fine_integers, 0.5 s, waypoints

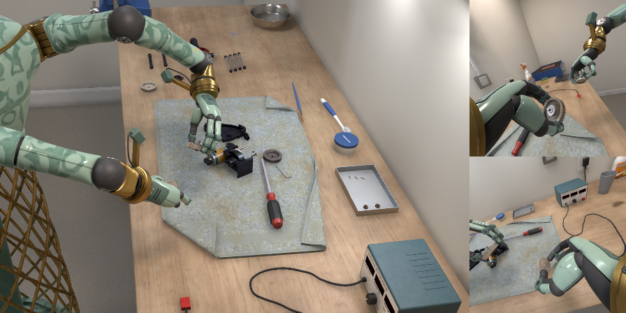R 493 97 157, -47 67 -57, 87 25 -42, 12, tips 14 23 90, 14 58 92, 5 38 52. L 462 236 168, 11 -58 -81, -91 28 -32, 41, tips 12 -12 104, 19 -67 105, 5 -65 106. Camera 1055 -571 912, -42 67 -61, 83 56 5
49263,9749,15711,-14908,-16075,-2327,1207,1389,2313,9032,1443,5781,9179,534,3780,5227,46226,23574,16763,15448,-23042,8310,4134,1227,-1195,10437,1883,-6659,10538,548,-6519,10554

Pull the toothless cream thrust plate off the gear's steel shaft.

49315,8600,12156,-14995,-20054,-2344,0,1416,2812,8873,1492,5241,8946,533,3749,5167,45660,25896,13181,15859,-24844,5198,2584,1384,-3778,9846,1751,-5359,10337,551,-5287,10236
